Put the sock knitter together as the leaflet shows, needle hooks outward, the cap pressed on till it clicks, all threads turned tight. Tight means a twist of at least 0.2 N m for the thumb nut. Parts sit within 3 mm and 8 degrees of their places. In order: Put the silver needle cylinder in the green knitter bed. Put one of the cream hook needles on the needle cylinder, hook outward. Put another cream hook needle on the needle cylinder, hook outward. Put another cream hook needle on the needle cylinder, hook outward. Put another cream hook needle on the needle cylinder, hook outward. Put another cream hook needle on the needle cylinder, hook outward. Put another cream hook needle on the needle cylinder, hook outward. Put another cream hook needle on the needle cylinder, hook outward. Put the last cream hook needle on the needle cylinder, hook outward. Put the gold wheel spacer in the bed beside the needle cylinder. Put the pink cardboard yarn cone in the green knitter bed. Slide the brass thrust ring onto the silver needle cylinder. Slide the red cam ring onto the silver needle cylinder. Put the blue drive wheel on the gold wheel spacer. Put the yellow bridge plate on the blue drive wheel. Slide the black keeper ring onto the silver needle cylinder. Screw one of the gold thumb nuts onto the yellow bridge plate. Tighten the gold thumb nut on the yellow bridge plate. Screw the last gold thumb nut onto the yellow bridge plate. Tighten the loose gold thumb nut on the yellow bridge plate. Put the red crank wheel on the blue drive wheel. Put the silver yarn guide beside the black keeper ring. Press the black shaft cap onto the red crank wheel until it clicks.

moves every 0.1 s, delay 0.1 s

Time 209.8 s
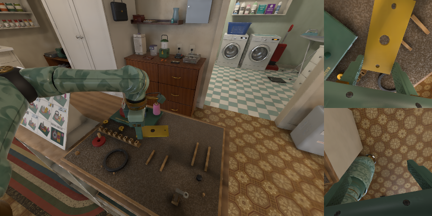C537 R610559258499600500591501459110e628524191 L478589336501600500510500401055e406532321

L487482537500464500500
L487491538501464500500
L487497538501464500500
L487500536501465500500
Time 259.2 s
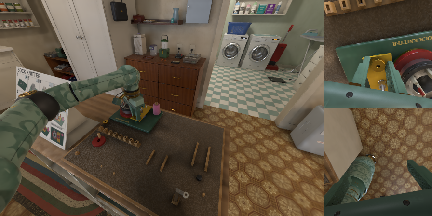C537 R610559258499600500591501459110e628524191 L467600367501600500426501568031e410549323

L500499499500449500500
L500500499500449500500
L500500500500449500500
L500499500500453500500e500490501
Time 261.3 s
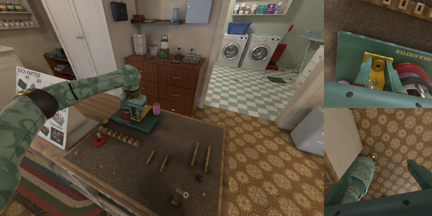C537 R610559258499600500591501459110e628524191 L467600367500600501410500544024e410548323

L500500499500526500500
L501500500500517500500
hold
hold
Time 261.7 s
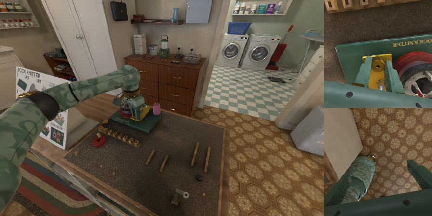C537 R610559258499600500591501459110e628524191 L467600367501600500431500572025e410550323

L500500499500501500510
hold
hold
hold
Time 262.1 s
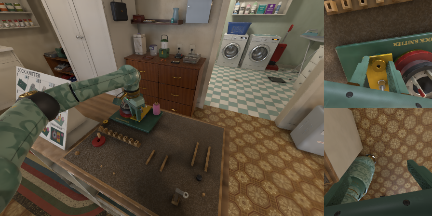C537 R610559258499600500591501459110e628524191 L467600367501600500431500573035e410550323

L499497500
L500489500
L500481500500498500500
L497480499500490500500
L493482499500481500500
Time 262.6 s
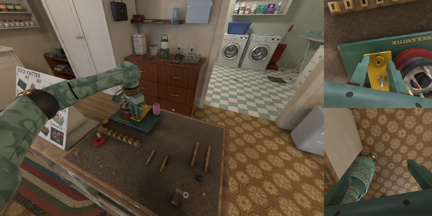C537 R610559258499600500591501459110e628524191 L467596367501600500430500572035e410548323

L490484500500471500500
L489485500500463500503e492484497
L488486500500460500500e490484495
L487486500500459500500
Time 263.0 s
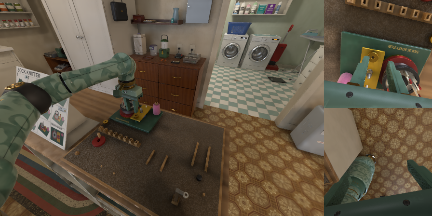C537 R610559258499600500591501459110e628524191 L463589367501600500407501537037e407542322

L487487500500459500500
L488490499500460500500
L487494500500460500500
L487496500499459500500
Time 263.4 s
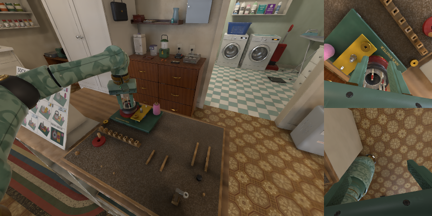C537 R610559258499600500591501459110e628524191 L458584368501600501403501475038e403537320

L487499500499459500500
L487500500500460500500
L489500500500463500500
L489501500500466500500
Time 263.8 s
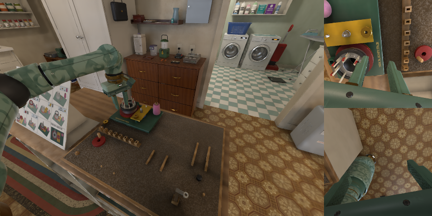C537 R610559258499600500591501459110e628524191 L452583368501600500442501418038e399534317

L489505500500465500500
L488509499500462500500
L487511499500460500500e493497495
L487511500500459500500
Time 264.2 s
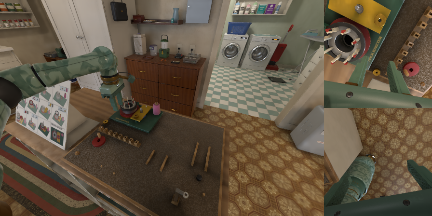C537 R610559258499600500591501459110e628524191 L447586368501600500487500401038e396534315

L487511500500460500500
L487512500500460500500
L484515500500461500500
L479519500500465500500
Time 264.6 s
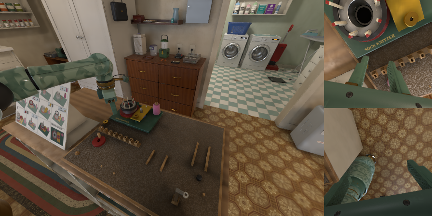C537 R610559258499600500591501459110e628524191 L441591368501600501548500413038e393534313

L472526500500477500500
L468530500500489500500
L475526500
L484518500
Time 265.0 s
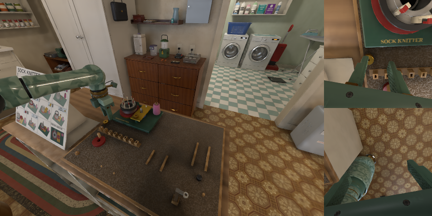C537 R610559258499600500591501459110e628524191 L429604368500600500577500437038e388539308

L492508500
L498501499500500500500
L500499499
hold
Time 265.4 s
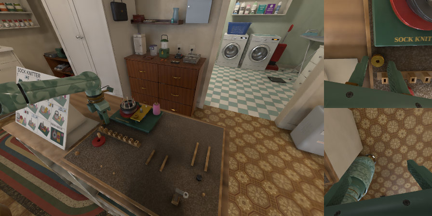C537 R610559258499600500591501459110e628524191 L426607369500600500577500436038e387539308

L500500500
L500504500
L500507500
L500509500
L499508500
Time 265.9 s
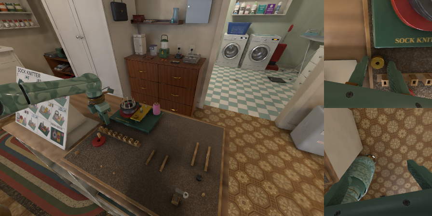C537 R610559258499600500591501459110e628524191 L426610369500600500577500436038e387540308

L499505500
hold
hold
L500499500500500500462
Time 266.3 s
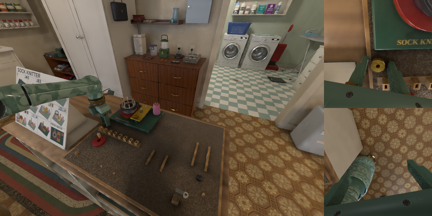C537 R610559258499600500591501459110e628524191 L426611369500600500577500436038e388541308

hold
hold
hold
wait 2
L500493499
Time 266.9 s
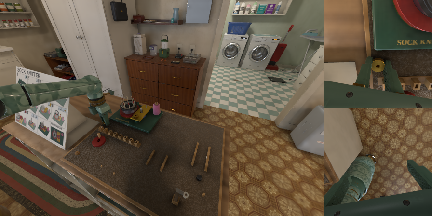C537 R610559258499600500591501459110e628524191 L426611369500600500577500436023e388540308

L501485500500499500500
L506475502500493500500
L513467505500485500500
L520462508500475500500e512483510
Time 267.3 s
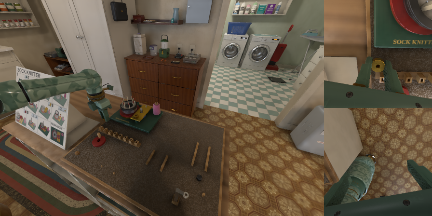C537 R610559258499600500591501459110e628524191 L428603370500600501582500443023e388539308

L525459510500469500500
L523463509500471500500
L520470507500476500500
L515481506500482500500
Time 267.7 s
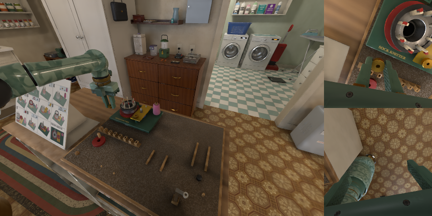C537 R610559258499600500591501459110e628524191 L437587374500600501598500482023e394532314

L511491505500485500500
L513497505500482500500
L519499507500477499500
L524500510500471499500
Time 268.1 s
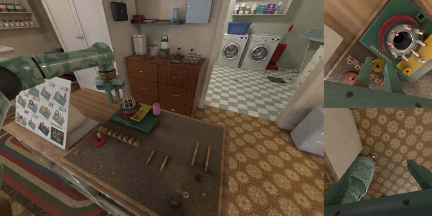C537 R610559258499600500591501459110e628524191 L445583377500600500599500516023e402527318

L527500512500466500500
L530499512500463500500
L530499512501463500500
L530499512501463500500e532491510
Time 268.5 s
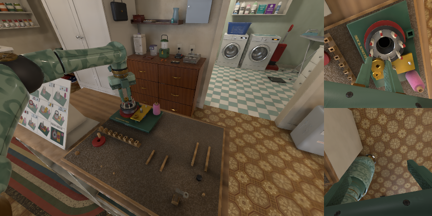C537 R610559258499600500591501459110e628524191 L456583382500600500580500560023e411525323

L530500512501463500500e534492509
L529503512501463500500e535495508
L528509511501465500500e533502507
L524520510501470499500e529510507
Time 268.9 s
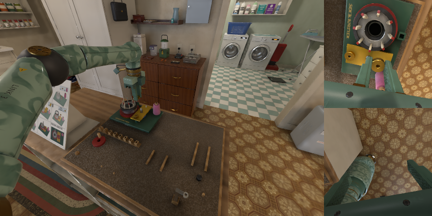C537 R610559258499600500591501459110e628524191 L469585387500600500535500594023e427522327

L519530508500476499500
L512527505500484500500
L506519502501491500500
L502509501501496500500
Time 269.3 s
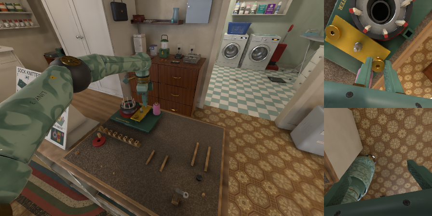C537 R610559258499600500591501459110e628524191 L477596390500600500504500600023e438528329

hold
hold
L500501499
L500503499
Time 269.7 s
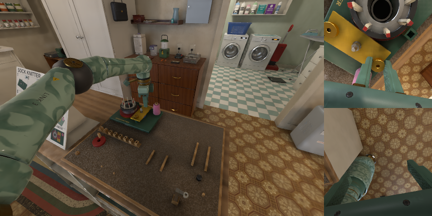C537 R610559258499600500591501459110e628524191 L477598390500600500502500600023e439530330

L500506499
L499507500e499509502
L500505500
hold
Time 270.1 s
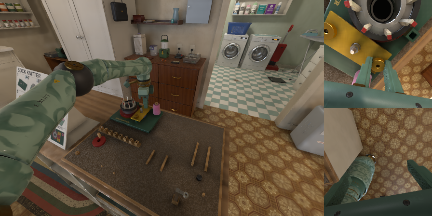C537 R610559258499600500591501459110e628524191 L477600390500600500502500600023e439531330

hold
L500502500500524500500
L500502500500548500500
L500502500500555500500
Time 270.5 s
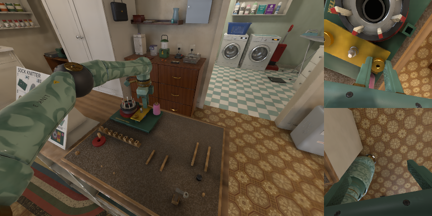C537 R610559258499600500591501459110e628524191 L477600390500600500527500596023e439532330

L500502500500556500500
L500502500500556500500
L500502500500557500500e499505500
L500502500500556500500
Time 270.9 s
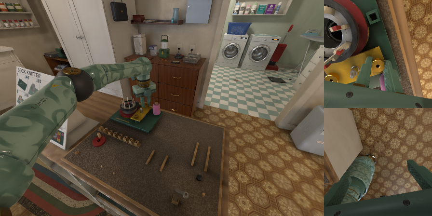C537 R610559258499600500591501459110e628524191 L477600391500600500590500543023e437536330

L500502500500556500500
L500502499500557500500
L500501500500556500500
L500501500500556500500
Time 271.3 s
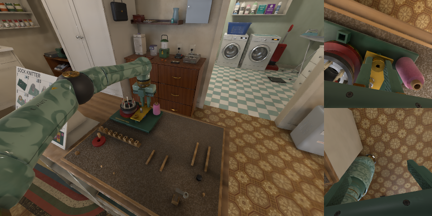C537 R610559258499600500591501459110e628524191 L478599390500600500592500460023e437538330

L500501500500557500500e501504500
L500501500500556500500
L500501500500557500500
L500501500500556500500
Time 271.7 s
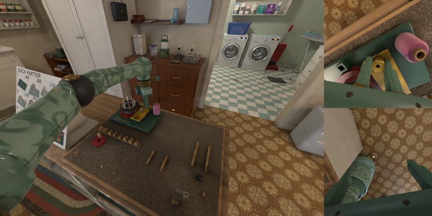C537 R610559258499600500591501459110e628524191 L478599391500600500529500404023e437541330

L500501500500556500500
L500501500500556500500e500504499
L500501500500557500500
L500501500500556500500
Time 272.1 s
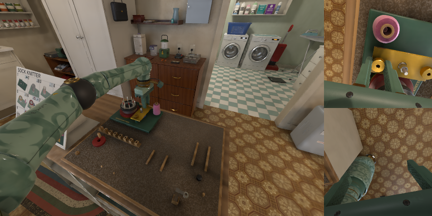C537 R610559258499600500591501459110e628524191 L478600391500600500447500415023e437543330

L500501500500556500500
L500501500500556500500
L500501500500556500500e500503500
L500501500500556500500
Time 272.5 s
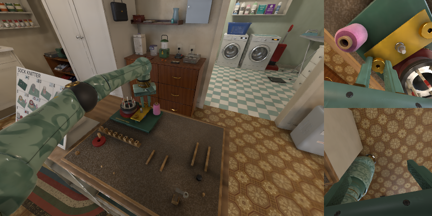C537 R610559258499600500591501459110e628524191 L478599391500600500401500485023e437546330

L500501500500556500500
L500501500500556500500
L500501500500552500500
L500501500500532500500
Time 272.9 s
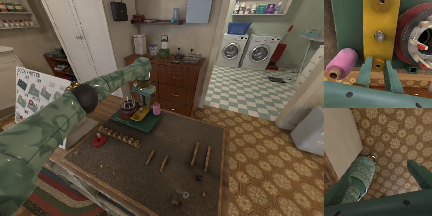C537 R610559258499600500591501459110e628524191 L478599391500600500423500564023e437548330

L500501500500512500500
hold
hold
L500502500500499500510
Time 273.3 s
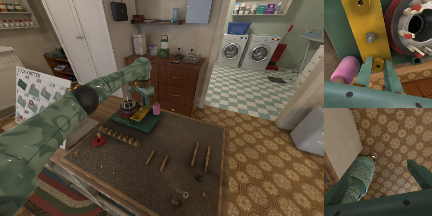C537 R610559258499600500591501459110e628524191 L478599391500600501438500578023e438548330

L500502500500499500509
hold
hold
L500498499500496500500
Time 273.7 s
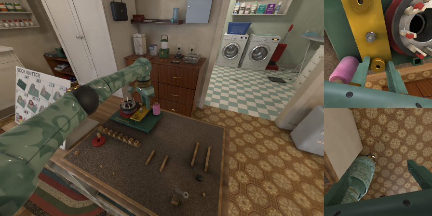C537 R610559258499600500591501459110e628524191 L478600390500600500437500578032e438549330

L500499499500476500500e498495500
L500499500500454500500
L499499500500446500500
L500499499500445500500
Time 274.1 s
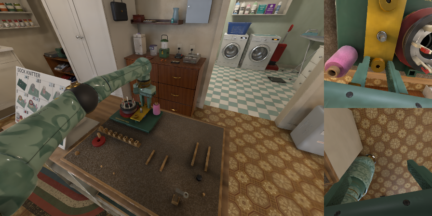C537 R610559258499600500591501459110e628524191 L478600391500600500408500540032e437547330

L500499499500444500500
L500499500501444500500e498493500
L500500500500443500500
L499499499500443500500
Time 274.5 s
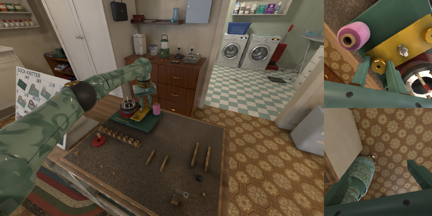C537 R610559258499600500591501459110e628524191 L478600391500600501410501456032e437545330

L500500499500444500500
L500499500500443500500
L500499500500443500500e500492500
L499499499500444500500
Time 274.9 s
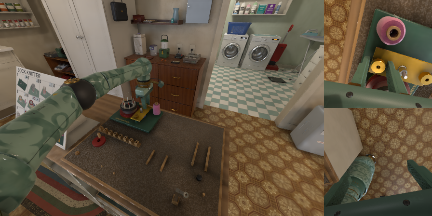C537 R610559258499600500591501459110e628524191 L478600391500600501476501403032e437544330

L499499500500444500500
L499499500500443500500
L500499499500444499500
L500499499500444499500
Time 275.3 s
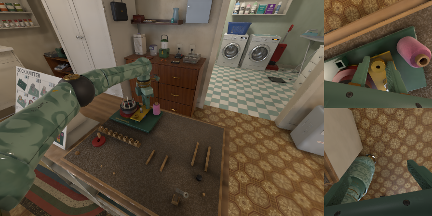C537 R610559258499600500591501459110e628524191 L478600390500600501568500426032e436540330

L499500499500444500500e502492501
L500500499500444500500
L500499500500444500500
L500499500500444500500
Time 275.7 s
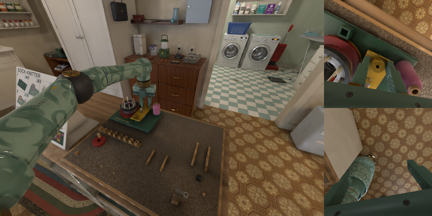C537 R610559258499600500591501459110e628524191 L478600390500600501600500493032e437538330

L500499500500443499500
L500499499500443499500e501492500
L500499499500444500500
L500499499500448500500
